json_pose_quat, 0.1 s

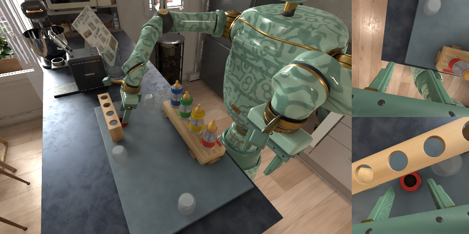R 622 -153 62, 34 -5 -94, -14 -99 0, 64. L 404 299 216, 0 -1 -100, 0 -100 1, 61. Base. Camera 696 418 572, -35 -63 -69, -89 46 3
{"right": {"position": [0.622, -0.153, 0.062], "rotation": [0.011, 0.982, -0.072, 0.172], "gripper": 0.064}, "left": {"position": [0.404, 0.299, 0.216], "rotation": [0.003, 1.000, 0.000, 0.002], "gripper": 0.061}, "base": [0.000, 0.000, 0.000]}

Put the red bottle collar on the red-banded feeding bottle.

{"left": {"position": [0.404, 0.301, 0.216], "rotation": [-0.001, 1.000, 0.001, 0.001]}}
